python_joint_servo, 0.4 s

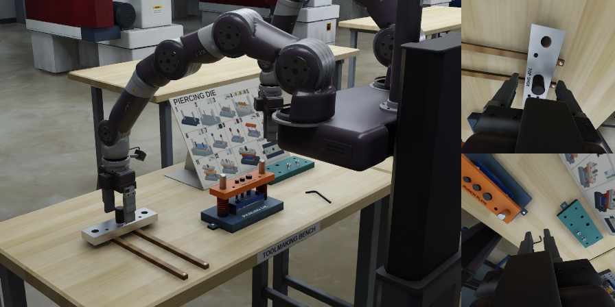R joints -10 31 33 96 2 19 -49, 417 -124 187, -1 1 -100, 83 -56 -1, 24. L joints 18 68 33 42 0 37 71, 528 340 62, 0 0 -100, 100 -2 0, 78. Torso joints 921. Base. Camera -702 1198 736, 66 -68 -33, -72 -69 0
right.servo_j([-0.171, 0.548, 0.583, 1.682, 0.039, 0.333, -0.848])
right.gripper.move(0.024)
left.servo_j([0.312, 1.188, 0.568, 0.734, 0.002, 0.646, 1.238])
left.gripper.move(0.078)
torso.move(0.921)
base.move(0.000, 0.000, 0.000)

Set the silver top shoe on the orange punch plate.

right.servo_j([0.079, 0.598, 0.542, 1.605, 0.000, 0.400, -0.710])
left.servo_j([0.311, 1.194, 0.568, 0.731, -0.003, 0.642, 1.250])
